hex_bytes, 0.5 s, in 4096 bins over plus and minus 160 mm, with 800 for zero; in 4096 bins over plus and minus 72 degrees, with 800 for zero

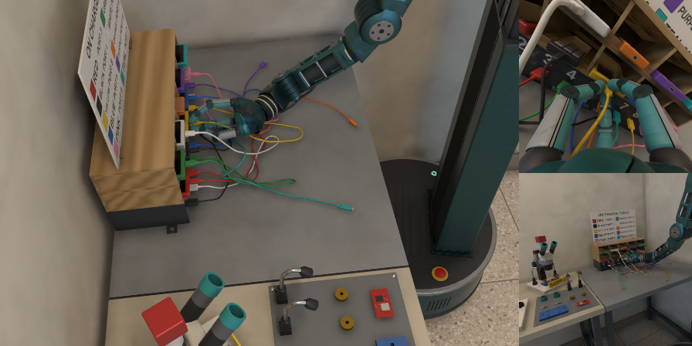R -208 969 920, -99 2 -15, -15 -11 98, 3, tips 0 -9 152, 11 6 153, -7 4 152. Base. Camera 1058, -5 78 62, 100 6 0

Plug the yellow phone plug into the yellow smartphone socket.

7FC800818800800800FFF800800800800800800800800800800800800
